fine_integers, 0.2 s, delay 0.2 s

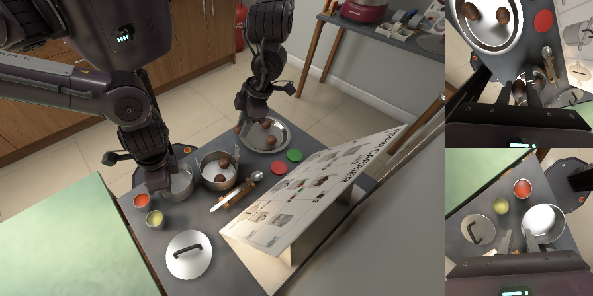R 435 -188 111, 0 0 -100, -82 57 0, 26. L 468 71 154, -15 -20 -97, 77 -64 1, 30. Camera 734 -273 612, -44 43 -78, 72 69 -3
43540,-18808,11114,-14539,27849,1,2619,46810,7059,15419,27237,12796,-3343,3018

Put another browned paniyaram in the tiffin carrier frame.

43521,-18856,11116,-14533,27840,7,2619,45294,-2347,15461,27201,12773,-3358,2840
